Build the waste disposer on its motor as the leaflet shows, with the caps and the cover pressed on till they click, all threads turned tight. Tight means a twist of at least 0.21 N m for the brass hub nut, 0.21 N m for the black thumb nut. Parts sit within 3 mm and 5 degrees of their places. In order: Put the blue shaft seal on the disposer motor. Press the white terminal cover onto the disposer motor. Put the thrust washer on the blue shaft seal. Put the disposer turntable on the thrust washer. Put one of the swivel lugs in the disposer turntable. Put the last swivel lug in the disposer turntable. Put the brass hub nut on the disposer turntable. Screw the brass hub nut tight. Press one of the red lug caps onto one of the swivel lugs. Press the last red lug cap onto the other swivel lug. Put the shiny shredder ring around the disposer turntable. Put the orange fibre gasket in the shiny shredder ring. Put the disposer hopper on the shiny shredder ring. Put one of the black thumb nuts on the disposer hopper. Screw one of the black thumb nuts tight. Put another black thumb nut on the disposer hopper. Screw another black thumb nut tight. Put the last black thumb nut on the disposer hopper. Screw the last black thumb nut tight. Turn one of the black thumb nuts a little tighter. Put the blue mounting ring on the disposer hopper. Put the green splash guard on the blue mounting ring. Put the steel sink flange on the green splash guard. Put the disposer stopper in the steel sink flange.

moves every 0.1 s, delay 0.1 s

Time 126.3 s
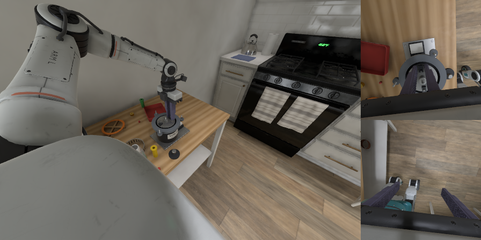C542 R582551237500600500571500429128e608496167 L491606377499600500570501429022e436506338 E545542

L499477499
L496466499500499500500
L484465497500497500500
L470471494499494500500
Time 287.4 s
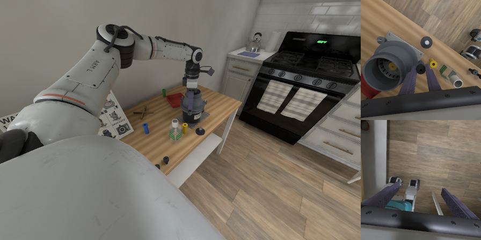C542 R582552237500600500571500429128e609496167 L518598390500600499494499400026e461515344 E545542

L501499499500552499500e500499500
L501499499500552499500
L501499499500552499500e500499500
L501499499500552499500
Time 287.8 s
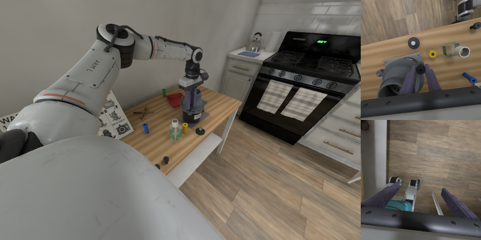C542 R582552237500600500571500429128e609496167 L518598390500600499418500442026e461515344 E545542

L501499499500552499500e499499500
L501499499500553499500
L501499499500553499500e499499500
L501499499500540499500
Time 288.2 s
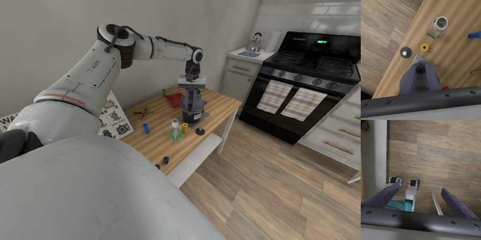C542 R582552237500600500571500429128e609496167 L518598390500600499402500519026e461515344 E545542

L501499499500519499500
hold
hold
L501499499500500499510
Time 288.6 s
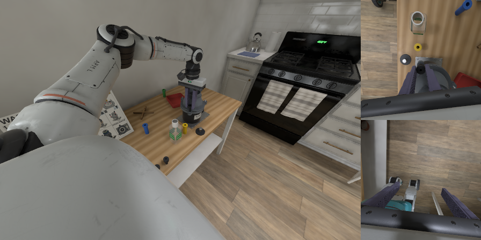C542 R582552237500600500571500429128e609497167 L518598390500600500415500553026e461515344 E545542

L501499499500500499509
hold
L500500500500499500500
hold
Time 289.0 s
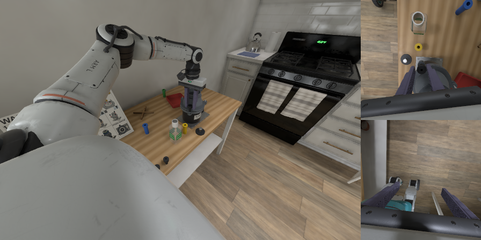C542 R582552237500600500571500429128e609497167 L519598390500600500415500553035e461515344 E545542

hold
L499501500500496500500
L499501500500478500500
L500500500500458500500
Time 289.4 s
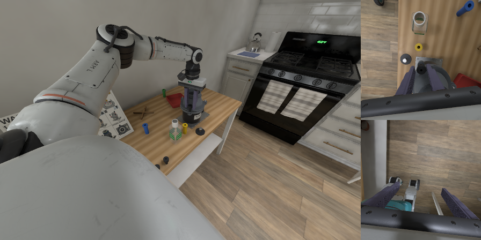C542 R582552237500600500571500429128e609497167 L518598390500600500412500547035e461515344 E545542

L501499500500449500500
L500500500499448500500
L499500500499448500500
L500500500500448500500
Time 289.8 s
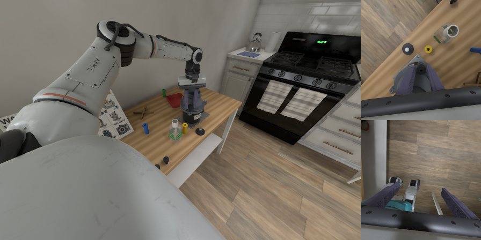C542 R582552237500600500571500429128e609497167 L518598390500600499404500473035e462513343 E545542

L500500500500448500500e506491497
L500500500500448500500
L500499500500448500500
L500500500499448501500
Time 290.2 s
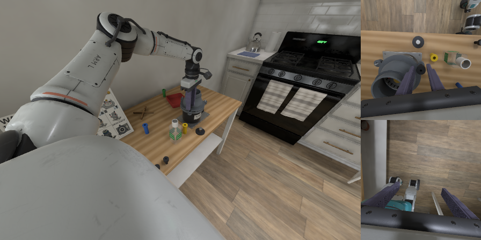C542 R582552237500600500571500429128e609497167 L518598390501600500452500412035e464510342 E545542

L500500500499448500500
L500500500500448500500
L500500500500448500500e502498499
L500500500500448500500
